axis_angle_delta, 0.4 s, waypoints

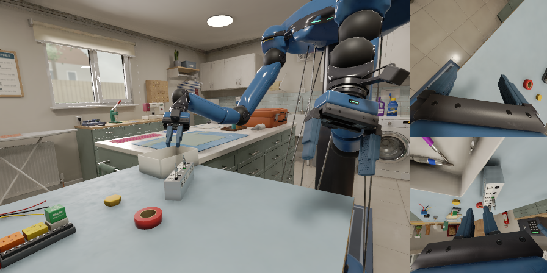R 675 44 126, 29 66 -69, -94 34 -7, 23. L 442 459 143, 42 27 -87, 87 -39 30, 94. Camera 775 722 256, -30 -94 -17, -95 31 -4

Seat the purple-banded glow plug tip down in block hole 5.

right position: 2.3 -8.9 -2.6; rotation: -0.92 0.23 0.31 27.7
left position: 0.0 0.0 0.0
